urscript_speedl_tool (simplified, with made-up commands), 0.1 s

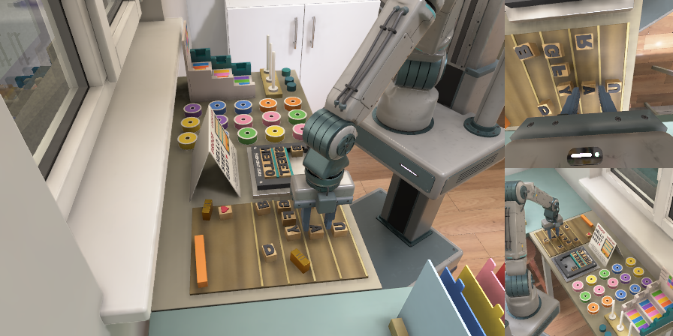R 120 595 514, 0 100 0, 100 0 10, 35. Base. Camera 633, -1 65 76, 100 2 0

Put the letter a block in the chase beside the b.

speedl(in_tool([-0.001, 0.000, 0.026, 0.00, 0.00, 0.00]), a=5)
rq_move(174)
set_base([0.000, 0.000, 0.00])
